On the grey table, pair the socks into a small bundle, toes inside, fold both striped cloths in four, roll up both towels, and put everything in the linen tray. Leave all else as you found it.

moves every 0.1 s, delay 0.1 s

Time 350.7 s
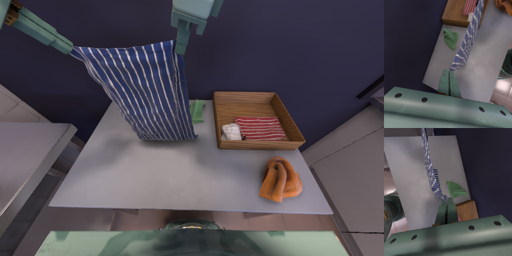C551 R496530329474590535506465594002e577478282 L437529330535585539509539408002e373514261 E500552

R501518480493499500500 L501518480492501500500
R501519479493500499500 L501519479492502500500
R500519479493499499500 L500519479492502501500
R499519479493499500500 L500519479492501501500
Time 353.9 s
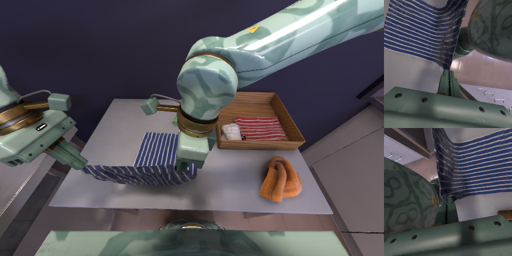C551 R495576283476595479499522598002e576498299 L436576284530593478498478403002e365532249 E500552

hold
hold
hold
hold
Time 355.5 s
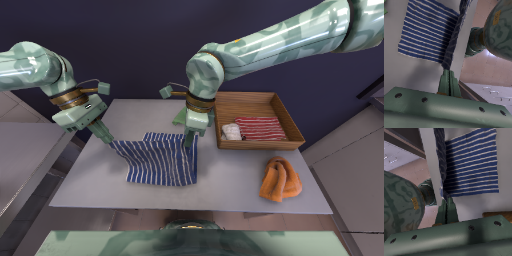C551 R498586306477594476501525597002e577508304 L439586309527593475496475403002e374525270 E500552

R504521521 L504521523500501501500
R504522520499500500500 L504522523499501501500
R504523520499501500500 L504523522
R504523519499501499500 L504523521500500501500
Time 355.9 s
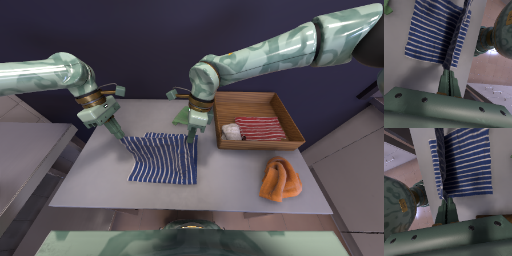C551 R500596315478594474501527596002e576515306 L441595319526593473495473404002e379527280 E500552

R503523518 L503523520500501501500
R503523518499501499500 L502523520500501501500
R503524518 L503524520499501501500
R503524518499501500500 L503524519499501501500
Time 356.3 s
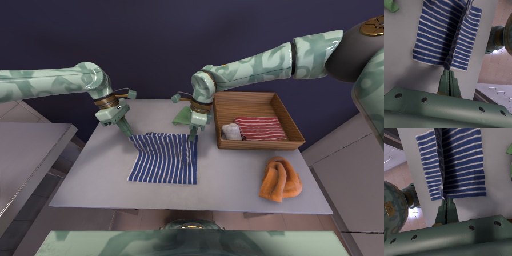C551 R502606323479594472503529596002e573523309 L442605328524593472494472404002e386532288 E500552

R503524517499501500500 L503524518500502501500
R503524516499501500500 L503524518500502501500
R502522515499501500500 L502522516500501501500
R502520514 L502520514500501501500
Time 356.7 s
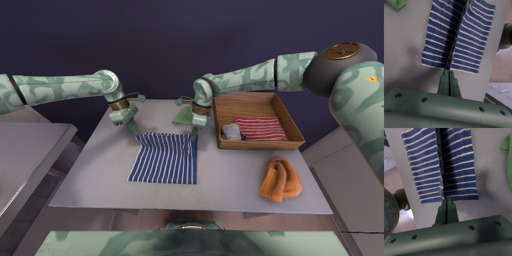C551 R503616330478593470504531595002e570532311 L444616336522593470492471405002e393538295 E500552

R502518511500501499500 L502518513
R502517510 L502516512e514509509
R501515510 L501515511e513508508
R501514509 L501515510
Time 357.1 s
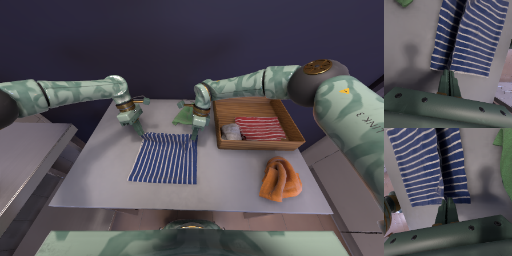C551 R504624335479593470505532595002e566539311 L445623342522593469492471405002e400544300 E500552

R501513509 L500514509
R501513508 L501512508
R501511507 L501510507
R500508505 L501508506
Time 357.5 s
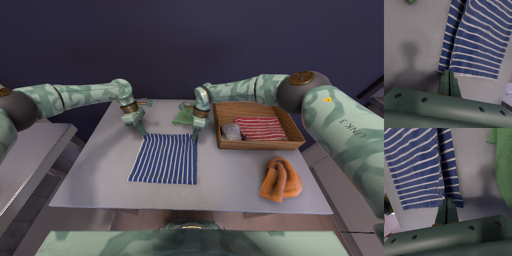C551 R504630339479593470505532595002e563545311 L445629345522593470492471405002e405548302 E500552

R500504502 L500504503
hold
hold
hold
hold
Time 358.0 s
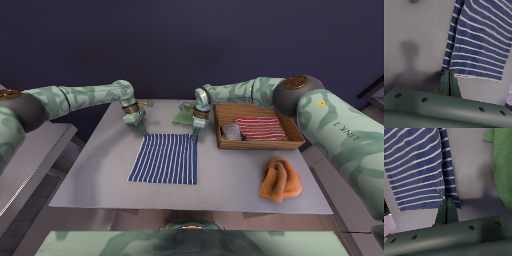C551 R504631340479593470505532595002e561547311 L445631347522593470492471405002e407550303 E500552

hold
R500499500
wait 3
R500499500500500500507 L500500499500500500510
L500500499500500500507
hold
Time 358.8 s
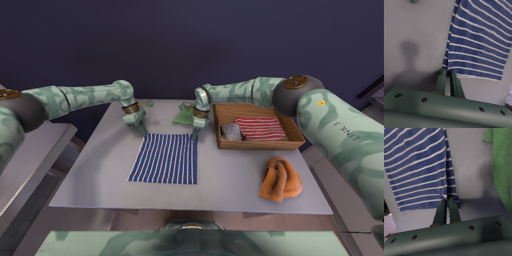C551 R504631340479593470505532595008e561547311 L445631347522593470492471405011e407550303 E500552

hold
hold
hold
hold
hold
hold
hold
L500499500
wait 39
R500500499500500500507 L501499499500500500508
hold
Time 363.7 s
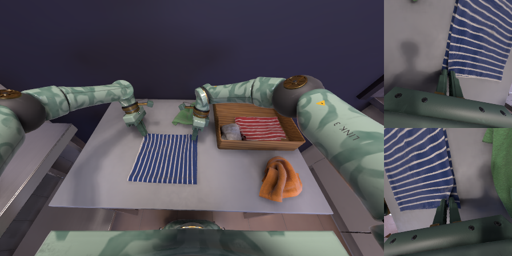C551 R504631340479593470505532595008e561547311 L445631347522593470492471405007e407550303 E500552

hold
hold
R500497501 L499498501
R500493503 L499494502
R501488506 L499489504
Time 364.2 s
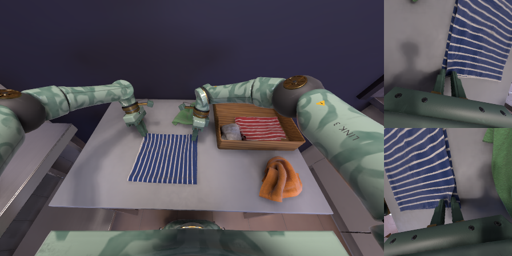C551 R504631340479593470505532595015e561547311 L445631347522593470492471405015e407550303 E500552

R502483508 L498484506
R502482509 L498483507
R501483508 L498484507
R501488506 L498488504
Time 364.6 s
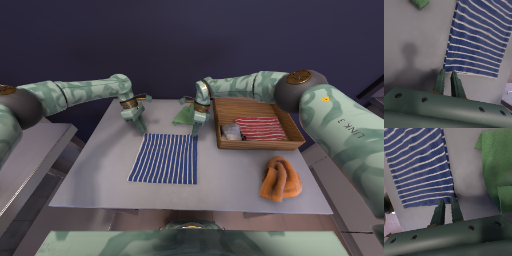C551 R505625344479593470505532595015e561544311 L444625349522593470492471405015e407547303 E500552

R500494502 L499494502
R500498500
hold
hold
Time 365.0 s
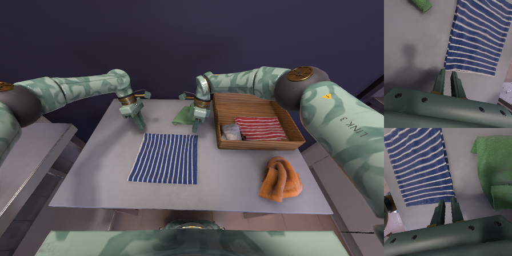C551 R505622345479593470505532595015e560542311 L444622351522593470492471405015e408546304 E500552

R498497494502507498503 L503497499502507500503
R496494489504514496505 L507494498503514499505
R495490485504517495500e513476500 L509490498504516498500
R494489484504517495503e507475499 L509490498504516498503e502491502
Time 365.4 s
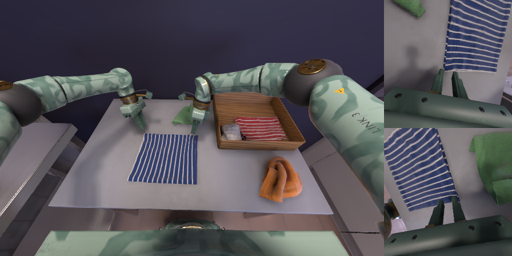C551 R504620342479595476519528594020e563539311 L446621350519594470479474406020e408546304 E500552

R492489482504517495500 L509490499504516499500
R492489481504517495500 L511489499504517499500
R493488481503517495500 L512489498504517498500
R492488480503517495505 L511489498505516498505
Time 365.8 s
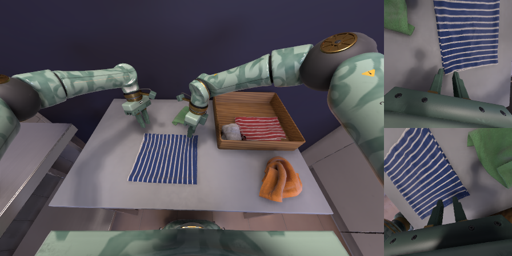C551 R500616335481597487543520588023e566528310 L450617350513595472456480412023e409543305 E500552

R491490480504517495500 L511491498505516498500
R490492480504517495500 L512492498504516498500
R490494480503517495500 L512494497504516498500
R491496481503517495504 L512496498504516498504
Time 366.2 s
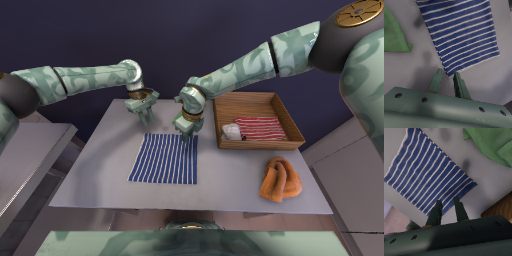C551 R496612327486599496564512575028e562518309 L455613349510596475436487424028e410541305 E500552

R490498481503517496500 L512498497503516498500
R488500481503516498500 L512501496502516499500
R487503481502516499500 L513502495502516499500
R486505481502516499500 L514503494502516498500
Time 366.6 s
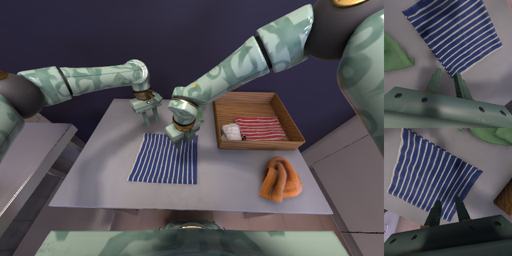C551 R492612319490599503581506558032e553512306 L460613348506597478420491441032e411542306 E500552

R485505481502516499500e479501496 L514504493502516498500
R484506480502516499504e483507499 L515505493502516498504e507502503
R484507479502516499500e483512500 L515506493502516499500
R483507480502515499505e483513500 L515506493502516499505
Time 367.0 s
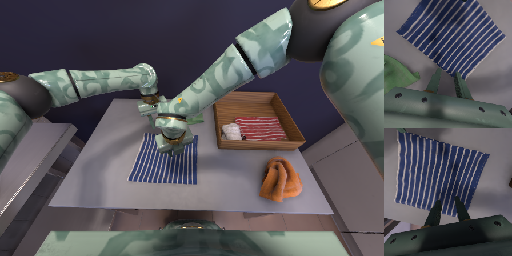C551 R485614311493599508592503538032e545512304 L466615345504598479408495461036e414543307 E500552

R483507481503515499500e483514499 L514507492502515498500e504505501
R484507483503516499507e483515499 L513507492502515498500e505507502
R485507483502516500500e485516499 L512505493502516499500
R486507484502515500500e487516499 L511505493502516499503
